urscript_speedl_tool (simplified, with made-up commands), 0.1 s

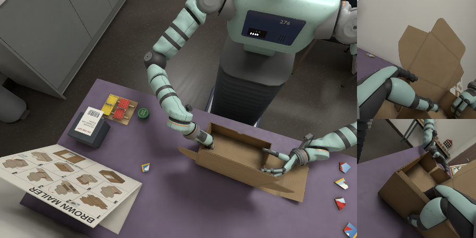R 56 817 253, -3 100 1, 91 3 -42, 10, tips 13 30 102, 17 52 104, 3 53 103. L 269 775 174, -95 12 30, 32 17 93, 66, tips 25 -6 107, 18 -83 106, 9 -87 105. Base. Camera 850, -5 91 41, 100 6 0

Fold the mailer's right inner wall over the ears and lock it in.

right: speedl(in_tool([0.000, 0.000, 0.000, 0.00, 0.00, 0.00]), a=5)
right: rq_move(255)
right: set_thumb([0.000, 0.021, 0.000])
right: set_index([0.000, -0.017, -0.008])
right: set_middle([-0.001, -0.017, 0.002])
left: speedl(in_tool([0.000, 0.000, 0.000, 0.00, 0.00, 0.00]), a=5)
left: rq_move(28)
left: set_thumb([0.000, 0.000, 0.000])
left: set_index([0.000, 0.000, 0.000])
left: set_middle([0.000, 0.000, 0.000])
set_base([0.000, 0.000, 0.00])
